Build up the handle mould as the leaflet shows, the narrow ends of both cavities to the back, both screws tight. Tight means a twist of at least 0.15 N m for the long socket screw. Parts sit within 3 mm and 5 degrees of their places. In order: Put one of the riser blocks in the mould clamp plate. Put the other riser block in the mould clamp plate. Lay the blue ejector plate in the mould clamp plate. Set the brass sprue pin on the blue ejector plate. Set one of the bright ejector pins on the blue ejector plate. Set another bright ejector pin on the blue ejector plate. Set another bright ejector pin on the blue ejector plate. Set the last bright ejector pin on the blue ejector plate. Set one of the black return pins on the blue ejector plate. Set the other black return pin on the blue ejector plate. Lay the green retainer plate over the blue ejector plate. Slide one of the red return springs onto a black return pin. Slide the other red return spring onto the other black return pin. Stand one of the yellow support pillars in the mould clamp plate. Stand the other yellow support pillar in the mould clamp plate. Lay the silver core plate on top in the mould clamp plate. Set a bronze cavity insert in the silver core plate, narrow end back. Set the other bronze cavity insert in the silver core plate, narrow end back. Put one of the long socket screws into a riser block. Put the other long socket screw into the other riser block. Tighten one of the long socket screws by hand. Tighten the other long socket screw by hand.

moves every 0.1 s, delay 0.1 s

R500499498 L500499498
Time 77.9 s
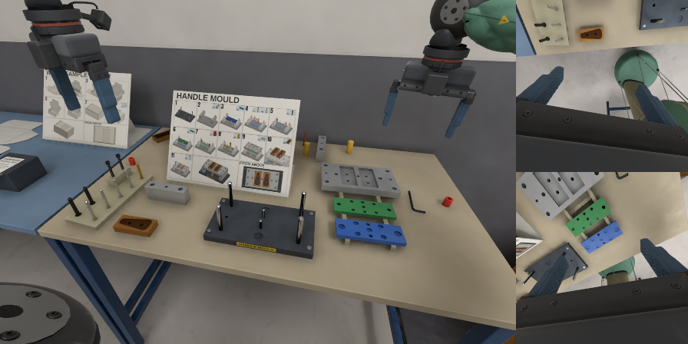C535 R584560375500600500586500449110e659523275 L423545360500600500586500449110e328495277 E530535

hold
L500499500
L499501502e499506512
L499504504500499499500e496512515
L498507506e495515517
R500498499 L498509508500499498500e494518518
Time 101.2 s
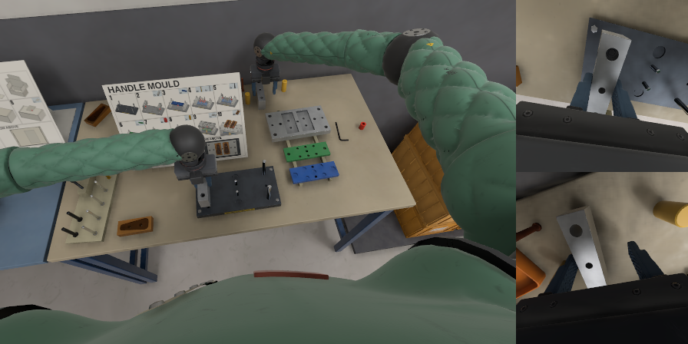C560 R506694458500600500599500511075e584588370 L456679341500600500599500515029e339604297 E491560

L501522498e506510499
L500516499e504507500
L501508499e503504502
L501502499
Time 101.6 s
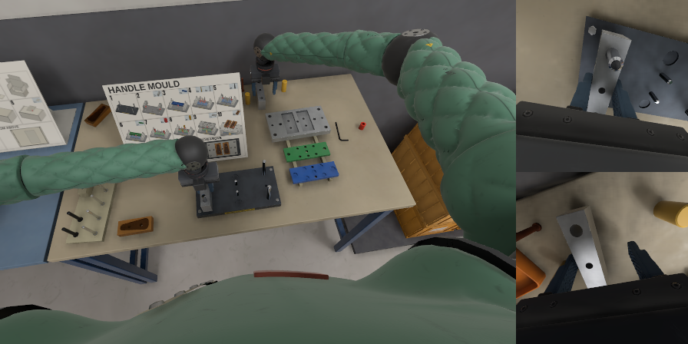C560 R506694458500600500599500511075e584588370 L456688341500600500599500515029e340608296 E491560

L501499499500500500500
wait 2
R501498499500500500460 L500501499500500500512
R501498499500500500460
R501498499500500500460
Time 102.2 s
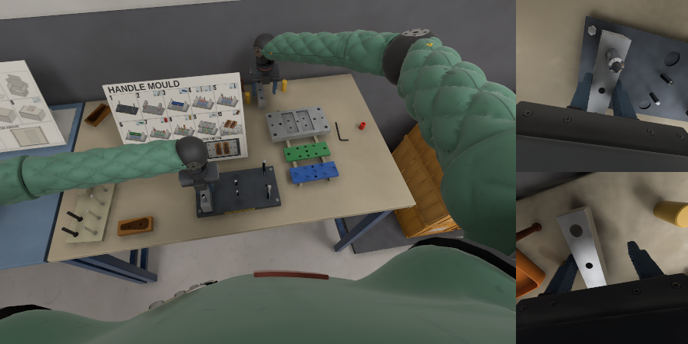C560 R506694458500600500599500511075e584588370 L456689341500600500599500515029e341609296 E491560

R501498498500500500460 L501500499
R501498498500500500460
R501498499500500500465
hold
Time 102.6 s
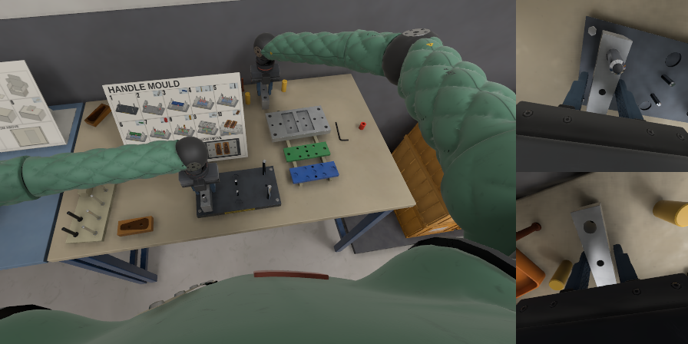C560 R506694458500600500599500511030e584588370 L456689341500600500599500515041e341609296 E491560

hold
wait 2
R501488499 L501488499
R501475499 L500476499
R501456499 L497461500
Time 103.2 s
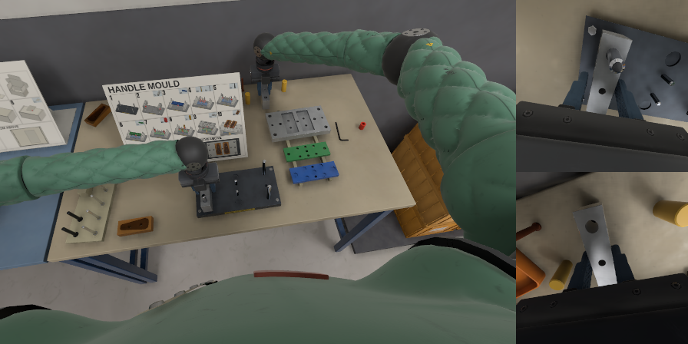C560 R506693458500600500599500511030e584587370 L456688341500600500599500515041e340608296 E491560

R501444495 L492454500e490477504
R504441487 L476460503
R507445476 L460474506500500500484
R511461462500499500500 L449487508
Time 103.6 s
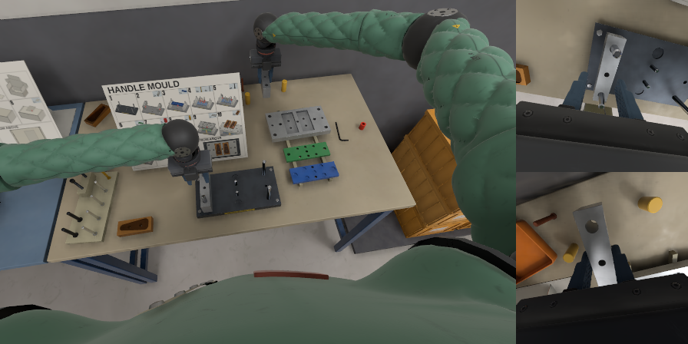C560 R506674456500600500599500511030e593577370 L451672342500600501599500515041e335600295 E491560

R513476451 L446492509
R515489445 L444495510e476476472
R515495443 L444496510e478475473
R514498442499499500500 L444496510
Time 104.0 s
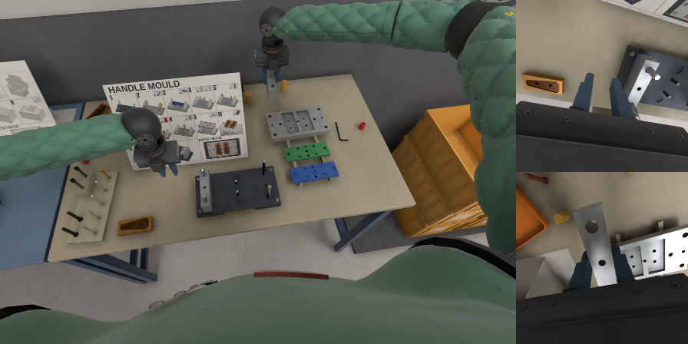C560 R511663438500600501599500511030e611570366 L429668346500600500599500515025e322589281 E491560

R510497441 L444495510
R506496440499499500500e519500490 L443495510
R502495439e515498492 L444495510
R498494440 L444495510
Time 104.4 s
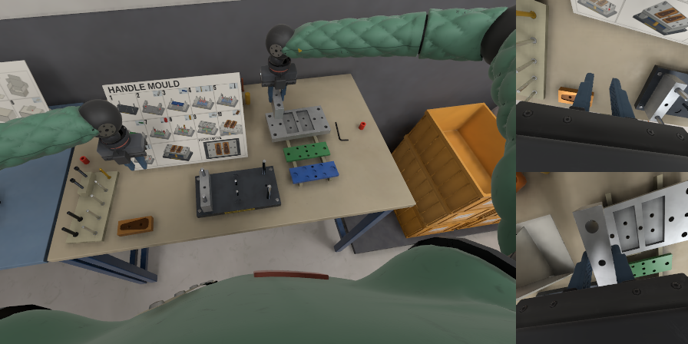C560 R515662414500600501599500513030e624569360 L404666351500600500599500515025e314580268 E491560

R495494440499499500500 L444495509
R492494441 L445498509
R492494441 L447503510
R491494441 L458515508e499499497
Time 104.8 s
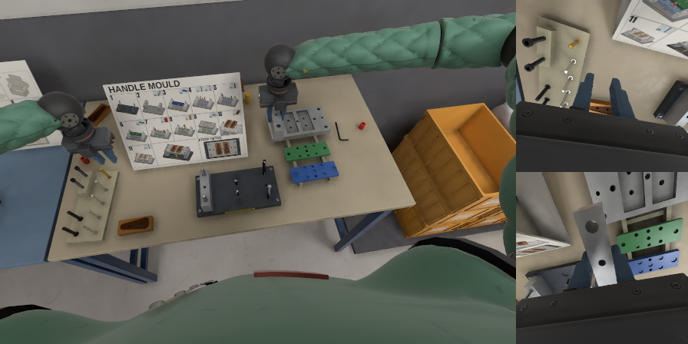C560 R513661390500600500599500514030e630568357 L381665356501600500599499515025e309574257 E491560

R491494441500499500500 L471525505e502504505
R491493441 L486525502500500501500
R491495442e493505504 L496518500
R493502450 L501508499
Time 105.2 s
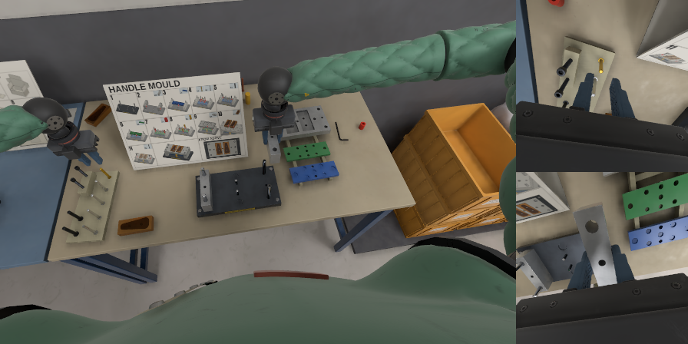C560 R509659366500600501599500514030e631571356 L367674359500600500599500515025e309574255 E491560

R495509462499499500500
R498514476
R499513489
R500507497
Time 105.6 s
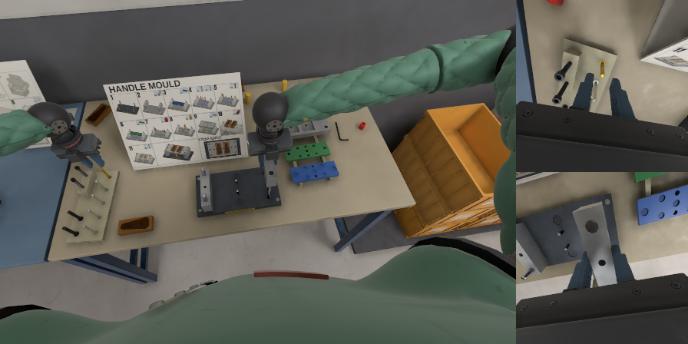C560 R506663350500600500599500515030e628575357 L367677359500600500599500515025e309575256 E491560

R501501499
hold
hold
hold
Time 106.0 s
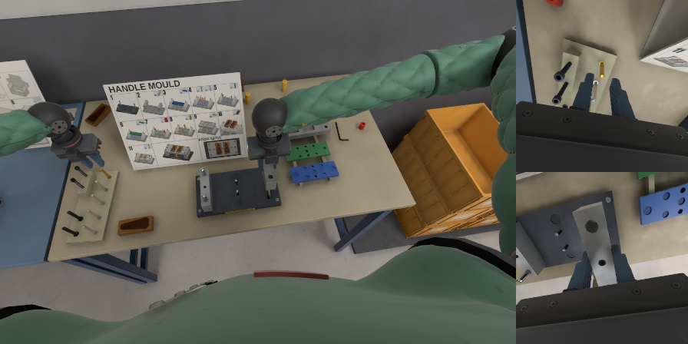C560 R506665350500600500599500515030e627577357 L367677359500600500599500515025e309575256 E491560

hold
R502498499
hold
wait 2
R501502499
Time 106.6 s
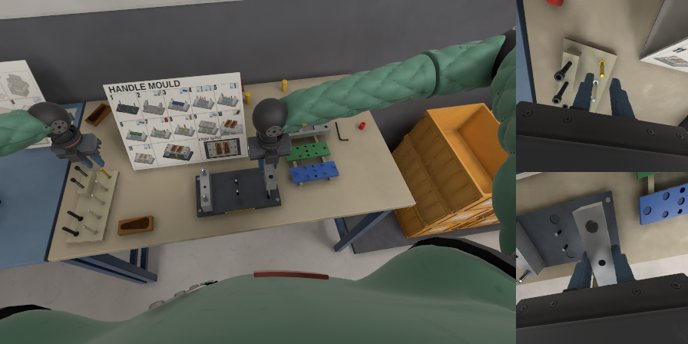C560 R506665350500600500599500515030e628577357 L367677359500600500599500515025e309575256 E491560

R500506499501500501500
R500509499
R501511499
R502517499
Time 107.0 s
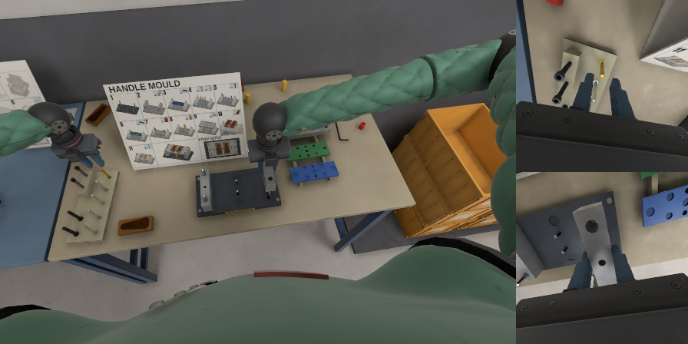C560 R506669350499600501599500515030e627578356 L367677359500600500599500515025e309575256 E491560

R502523499
R501526499
R501525499
R501524499
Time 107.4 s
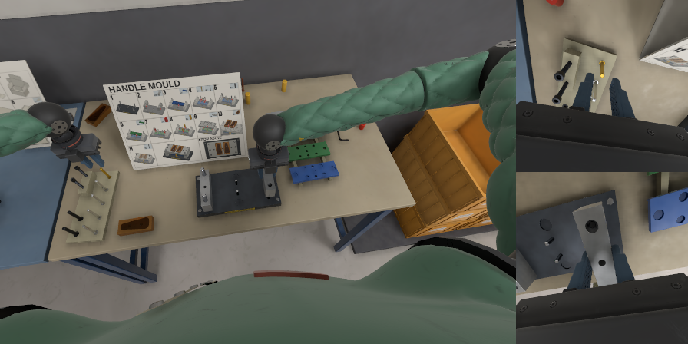C560 R506678350500600500599500515030e626584356 L367677359500600500599500515025e309575256 E491560

R501522498e492510501
R501516498
R501508499
hold
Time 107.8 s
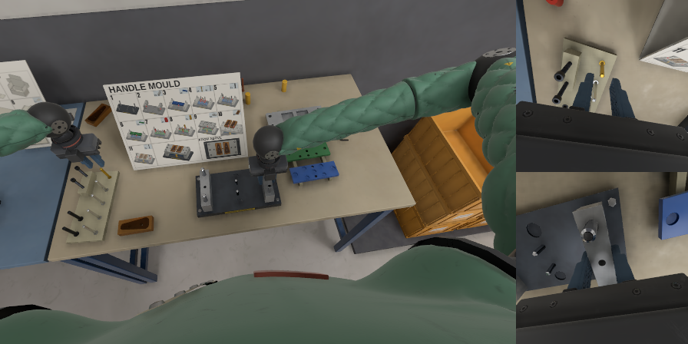C560 R506688349499600500599500515030e624588355 L367677359500600500599500515025e309575256 E491560

R501499499
hold
hold
R501500500500500500512
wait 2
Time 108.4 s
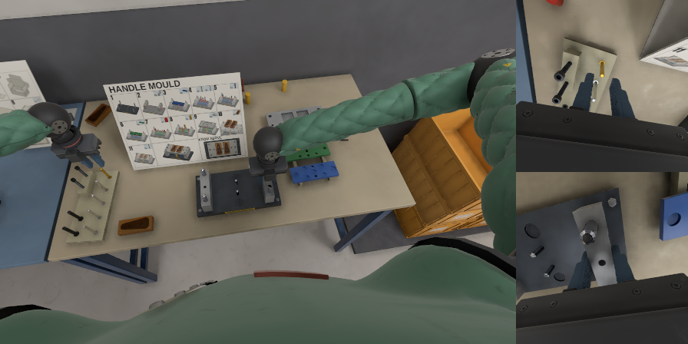C560 R506689350500600500599500515030e624589355 L367677359500600500599500515025e309575256 E491560

hold
hold
hold
R501488498 L501498499
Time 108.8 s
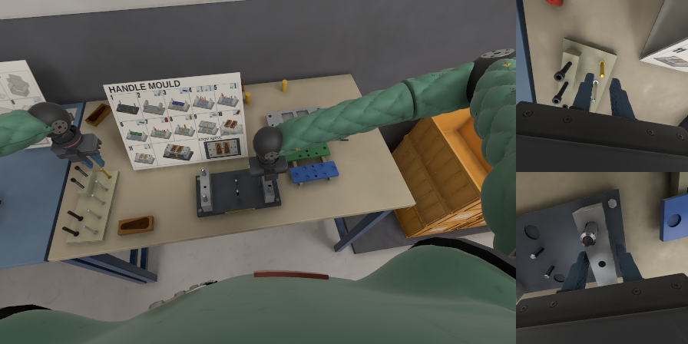C560 R506689350500600500599500515042e624589355 L367677359500600500599500515025e309575256 E491560

R502476498
R502461500500501500500
R503452500500503500500
R509456501500508500500
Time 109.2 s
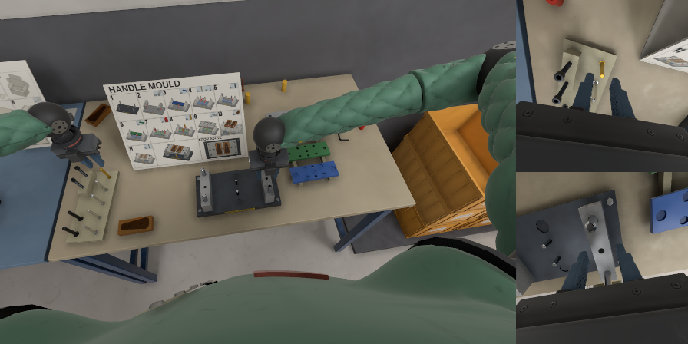C560 R506678350500600501599500514042e626585355 L367677359500600500599500515025e309575256 E491560

R515466503500514500500
R520480504500518500500
R521489506500520500532e517494490
R521496505500520500500
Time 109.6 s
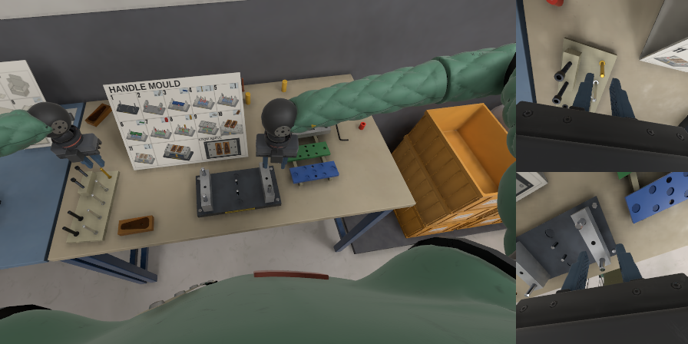C560 R512666352500600501600500493042e633578353 L367677359500600500599500515025e309575256 E491560

R519499505500520500500
R519501504500520500500
R520501505500520500500
R521502504500519500500
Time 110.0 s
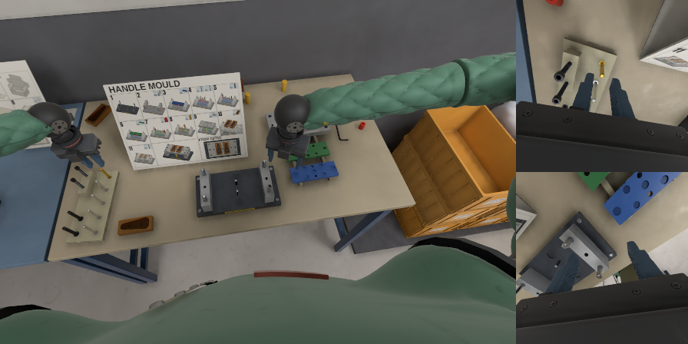C560 R520666354500600501594500465074e641578347 L367677359500600500599500515025e309575256 E491560

R521502504500519500500
R520501505500519500500
R520502505500520500500
R520502505500520500500e511498490
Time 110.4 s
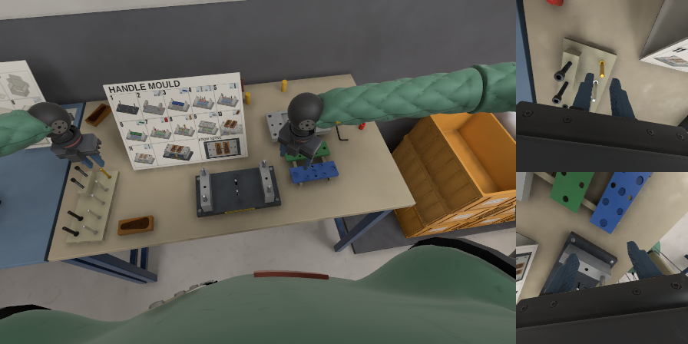C560 R528667356500600500580500440074e648578341 L367677359500600500599500515025e309575256 E491560

R520502505500520500500
R520502505501519500500
R520505504501519500500
R520506504500519500500
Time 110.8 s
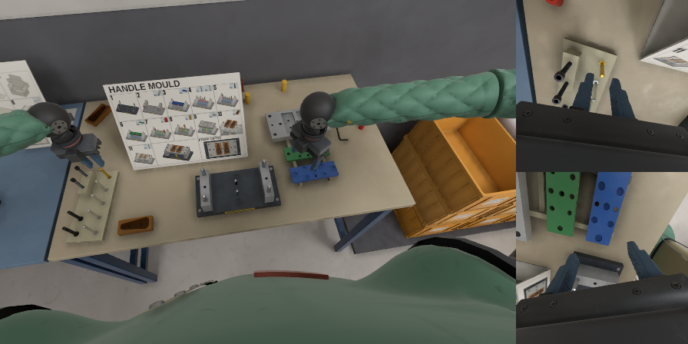C560 R536668359501600501559500419074e654578335 L367677359500600500599500515025e309575256 E491560

R520509504500520500500
R520514505500520500500
R520520505500519500500
R517528504500516500500
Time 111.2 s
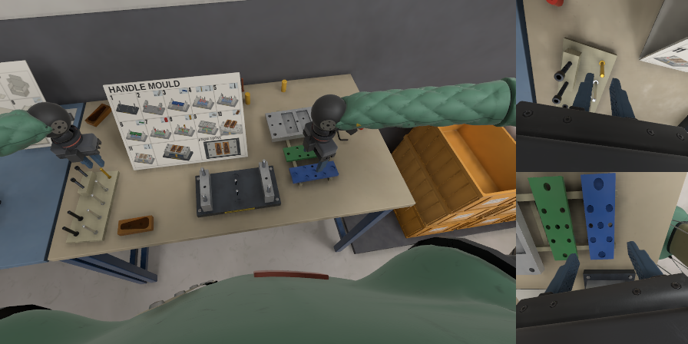C560 R544674361501600500534500406074e659579329 L367677359500600500599500515025e309575256 E491560

R513534503501513500500e498512498
R508531501501507500500
R504520500
R501509499500500501500
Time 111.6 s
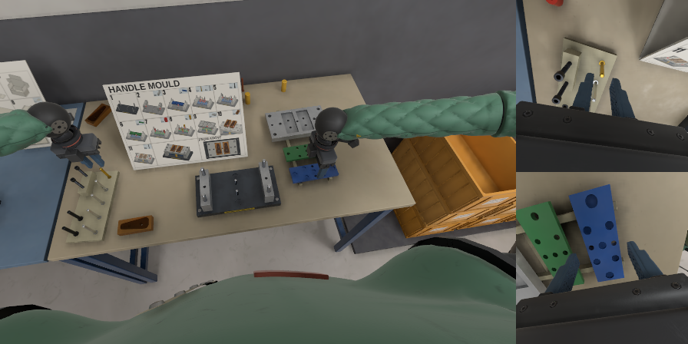C560 R548686362501600500519500402074e659583326 L367677359500600500599500515025e309575256 E491560

hold
hold
hold
R501503499
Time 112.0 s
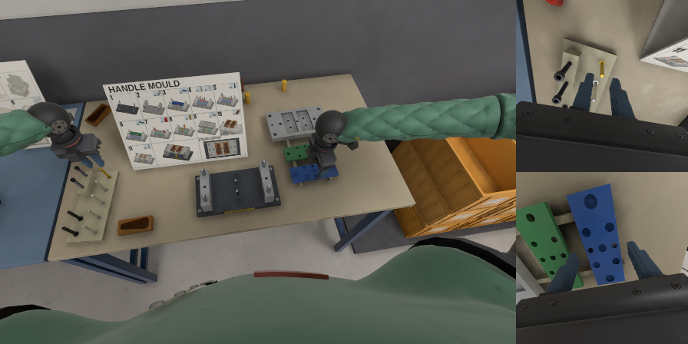C560 R548688362500600500519500402074e659584326 L367677359500600500599500515025e309575256 E491560

R500509499
R500514498500501500500
R500515498
R500512499
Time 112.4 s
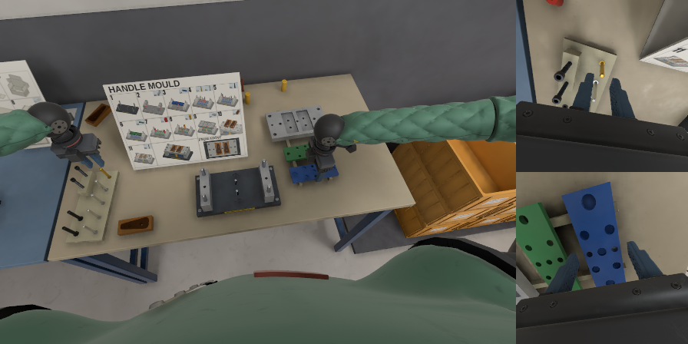C560 R548692362500600500518500402074e658586326 L367677359500600500599500515025e309575256 E491560

R500506499
R501502499
hold
hold
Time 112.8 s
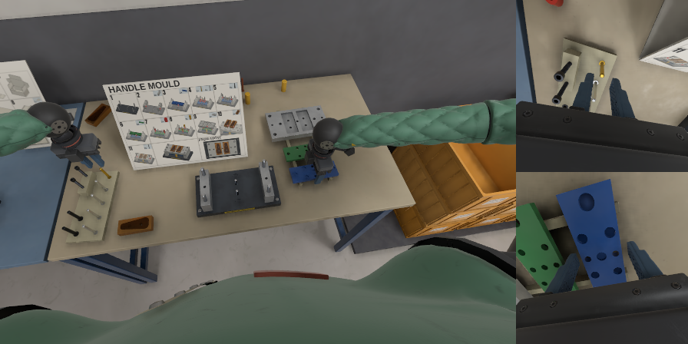C560 R548695362500600500518500402074e658588327 L367677359500600500599500515025e309575256 E491560

R501499499500500500460
R501499499500500500460
R501499499500500500460
R501499499500500500490
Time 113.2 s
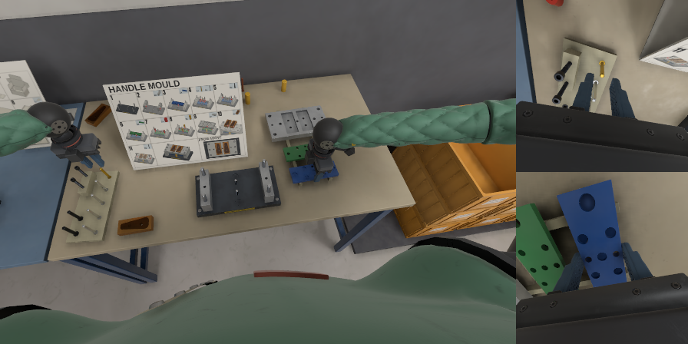C560 R548695362500600500518500402058e658588327 L367677359500600500599500515025e309575256 E491560

R500499499500500500490
R500499499500500500490
hold
R501499499
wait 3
R501489499
R501477499
R498460499e504483503
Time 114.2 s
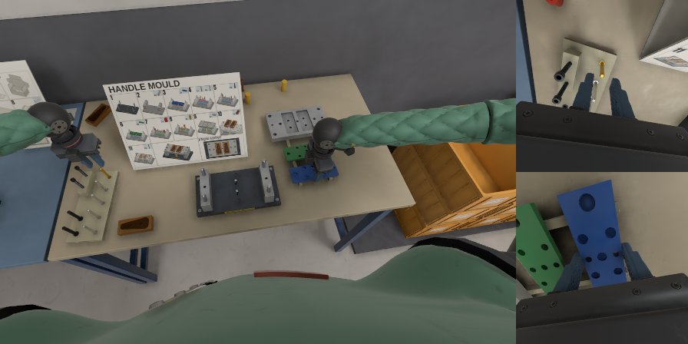C560 R548695362500600500518500402058e658587327 L367677359500600500599500515025e309575256 E491560

R494448497e503480505
R482447495e495485512
R469456491e484495521
R456469489e472505530
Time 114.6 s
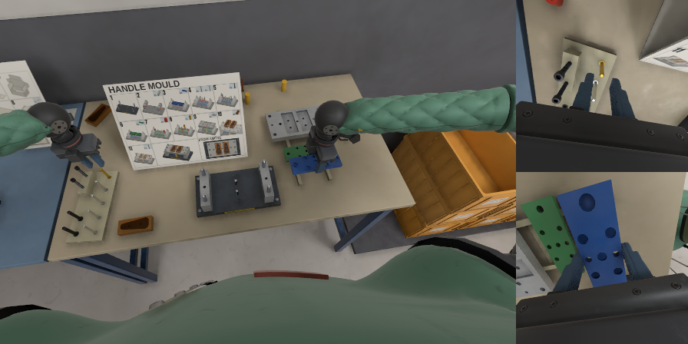C560 R545676361500600500518500402058e659580327 L367677359500600500599500515025e308575256 E491560

R449482487500501500500e462513535
R445490487e456518536
R444492486e451518536
R445493485e450517534
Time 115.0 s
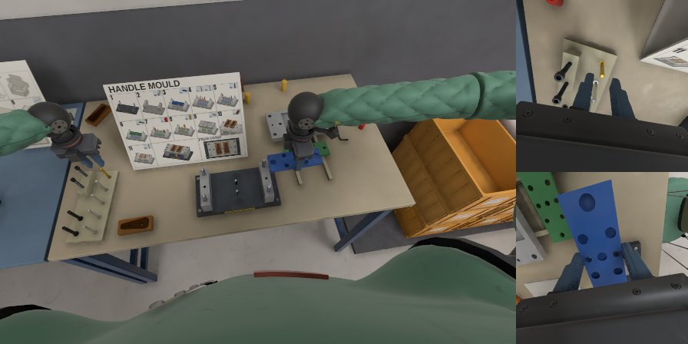C560 R525667357501600500517500401058e646584340 L367677359500600500599500515025e309575256 E491560

R446493485500501501500e448517531
R445494485e446517529
R447495485
R450502486
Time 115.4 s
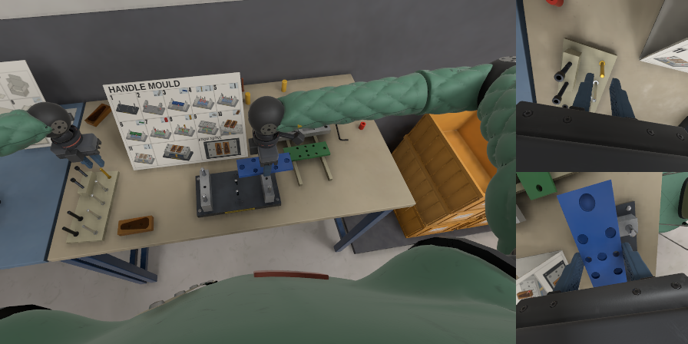C560 R501665351500600500516500401058e625591353 L367677359500600500599500515025e309575256 E491560

R455512487500501500500
R471525492
R484534495
R496530498
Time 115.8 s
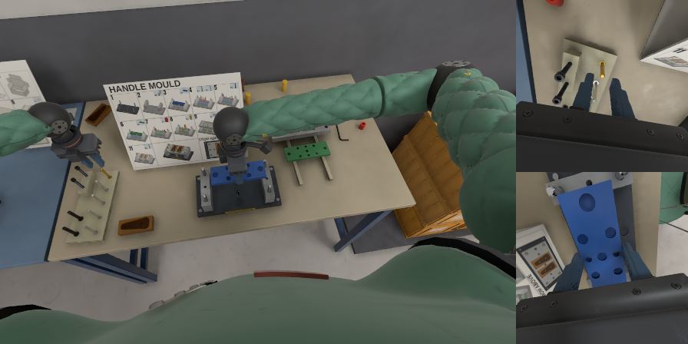C560 R483671346501600500515500401058e607600359 L368677359500600500599500515025e310575256 E491560

R501520498
R503507499
R502501499
hold
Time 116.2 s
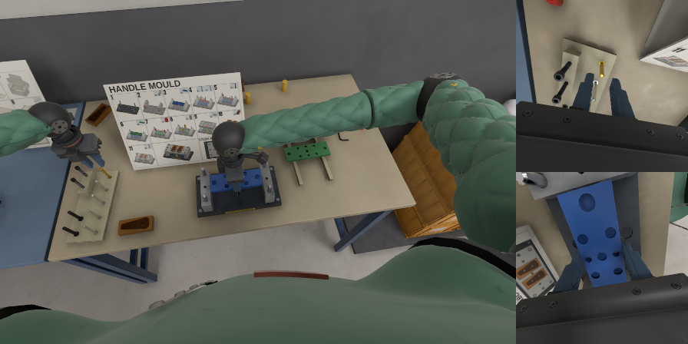C560 R481680346500600500515500401058e605605357 L368677359500600500599500515025e309575256 E491560

hold
R501504499 L501505499
R501509499 L501511499
R501514499 L501516499
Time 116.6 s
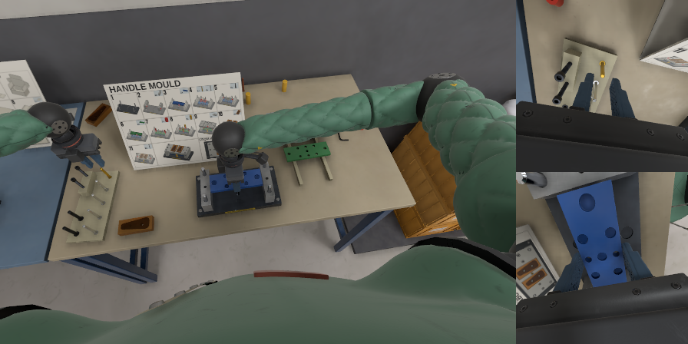C560 R481681346500600500515500401058e605605357 L368678359500600500599500515025e310575256 E491560

R501515500 L501517499
R502513500 L502514499
R501510499 L502508499
R501511499e495504500 L501503499
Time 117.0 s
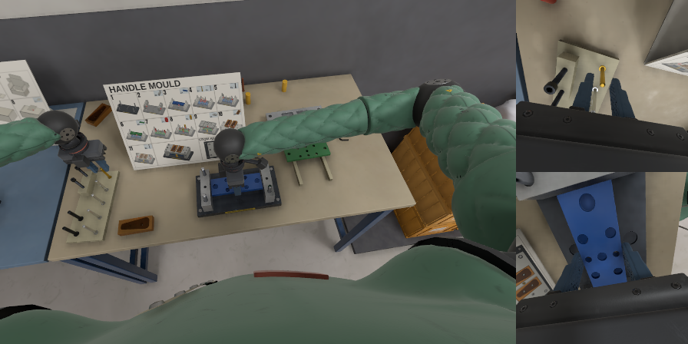C560 R481688346500600500515500401058e605608356 L368685359500600500599500515025e311578257 E491560

R501514499e494504500
R501512499
R501508499
hold
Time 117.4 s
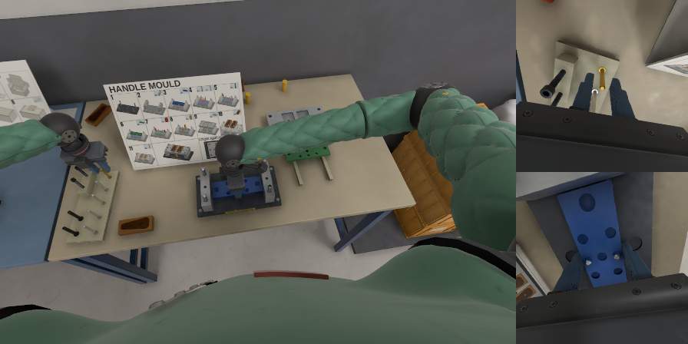C560 R481694346500600500515500401058e604610355 L368686359500600500599500515025e311579258 E491560

R501499499
hold
hold
R501500499501500500512 L501498499500500500474
hold
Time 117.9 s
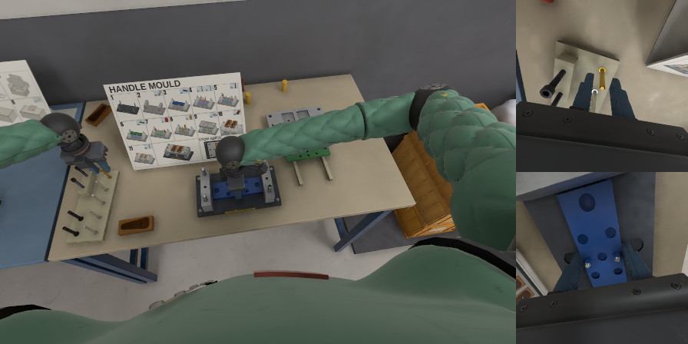C560 R481695346500600500515500401058e604610355 L368686359500600500599500515025e311579258 E491560

hold
hold
hold
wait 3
R501488499 L501488499
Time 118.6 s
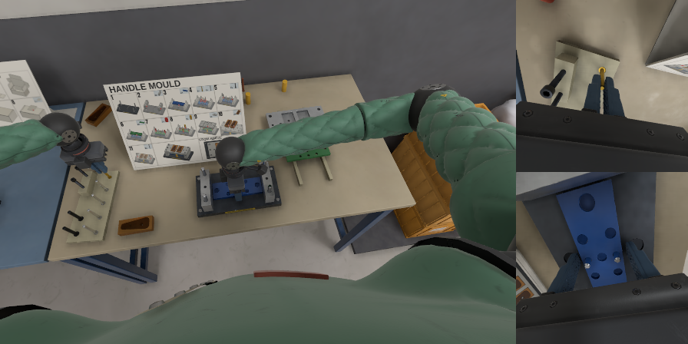C560 R481695346500600501515501401070e604611355 L368686359500600500599500515006e311579258 E491560

R501475499 L501476499
R504460501 L502461499
R510451504 L506450499
R521451512 L517446498e498487503
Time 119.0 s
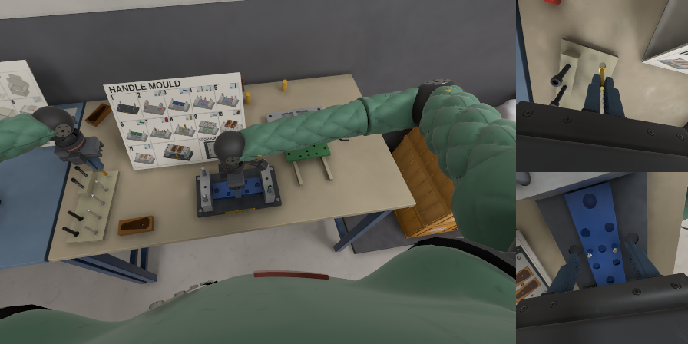C560 R482686346500600501515501401070e605607356 L368678359500600500599500515006e310576255 E491560

R534461518 L530452496e500489510
R545476525499499500500 L543467495
R549489529499499500504 L552482494
R550497529 L556493494
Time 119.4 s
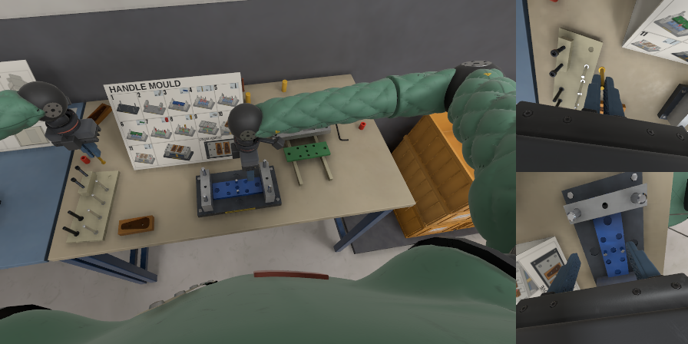C560 R494670354500600501516501401070e619595356 L379659358500600500599500515006e309571257 E491560

R550499529500499500500e538481483 L556498494
R549499529e535480483 L555499492
R550499529 L556499492
R551500529500499500500 L558499492
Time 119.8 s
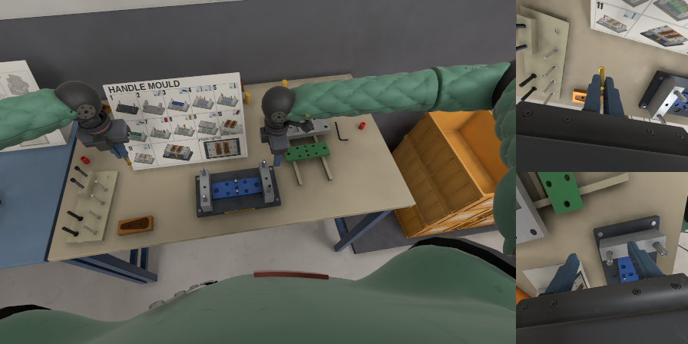C560 R514670366500600500517500401074e636587347 L401658355500600500599500515006e312576268 E491560

R550502528 L558499492e521518540
R548510528 L557498493e524517542
R544520526501499500500 L558498493e526518542
R531532518 L558499493e530521542
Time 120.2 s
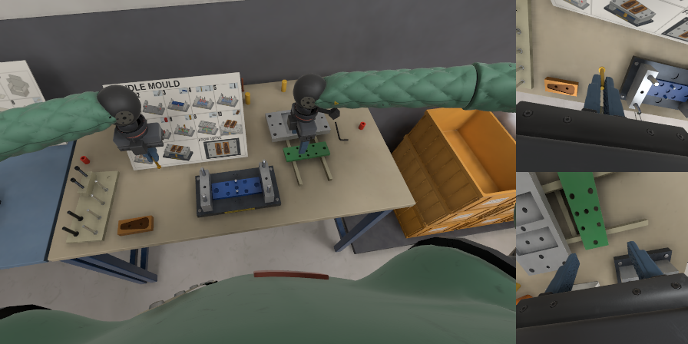C560 R534671378500600500518500402074e649581338 L424657352500600500599500515006e320583283 E491560

R518538510 L556499493e532521541
R507533503 L555499492e535520541
R502521500 L556499492e538521540
R499507499 L555499493e540520538
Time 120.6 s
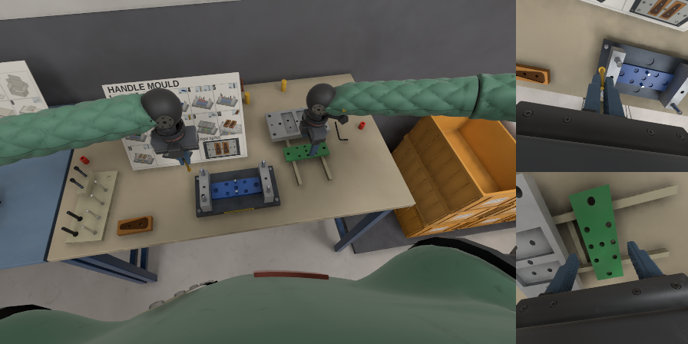C560 R544686384500600500519500402074e651584334 L448658349500600500599500515006e333592300 E491560

L555503492e542521536
L551513493e541523531
L544525493e538525523
L529534495
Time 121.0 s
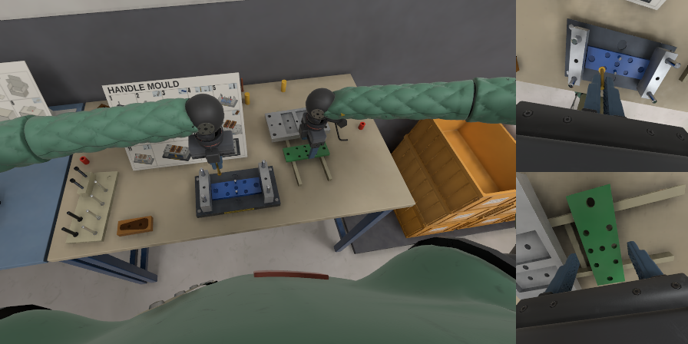C560 R544688384500600500519500402074e650585334 L471660346500600500599500515006e350601314 E491560

L515537497
L505532498
L500519498
L499508498
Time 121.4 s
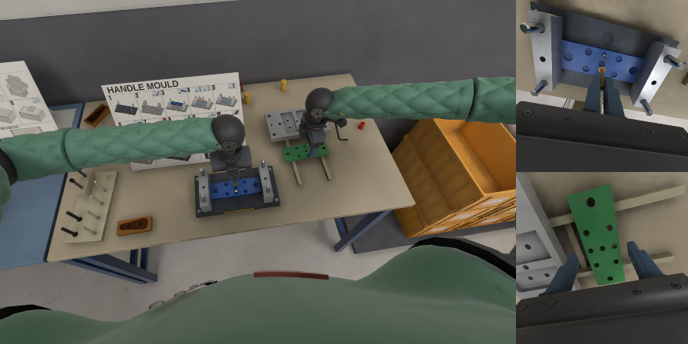C560 R543688384500600500519500402074e649585334 L479675345500600500599501515006e357610316 E491560

hold
L500499499
hold
R499499499
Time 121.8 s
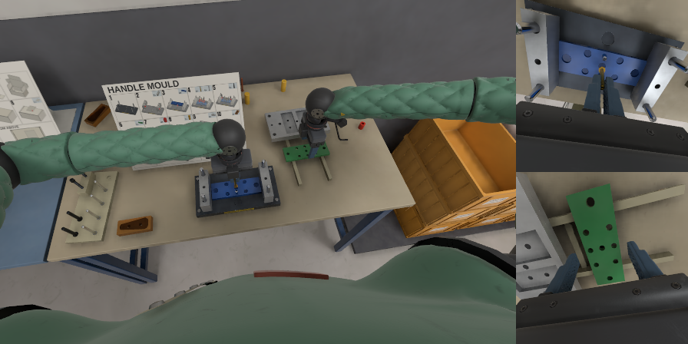C560 R543688384500600500519501402074e650585335 L480677345500600500599500515006e358611315 E491560

hold
hold
R497498499 L497499498
hold
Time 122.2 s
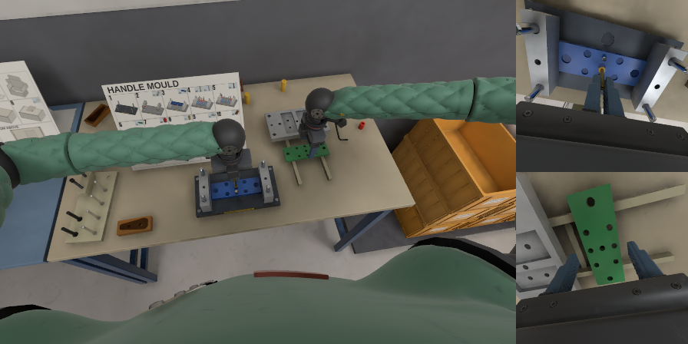C560 R543688384500600500519500402074e650585335 L480677345500600500599500515006e358611315 E491560

hold
R499499499
hold
hold
L500503500
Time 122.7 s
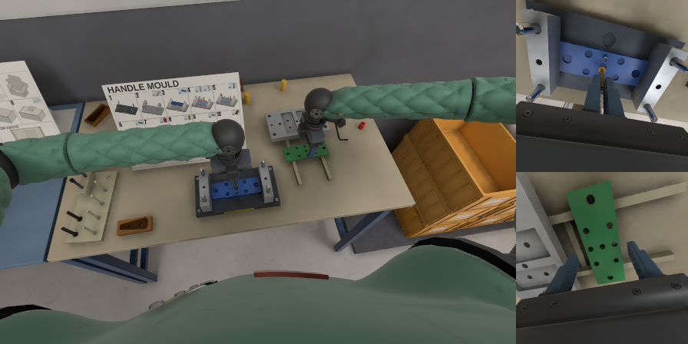C560 R543688384500600500519500402074e649586335 L479677345500600500599500515006e358611315 E491560

L500508500
L500510500
L499508500
L499503499
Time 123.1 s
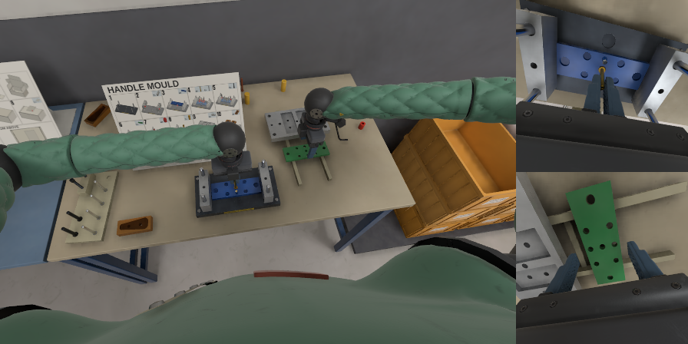C560 R543688384500600500519500402074e649586335 L479681346500600500599500515006e358612314 E491560

hold
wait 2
L500499499500500500516
hold
hold
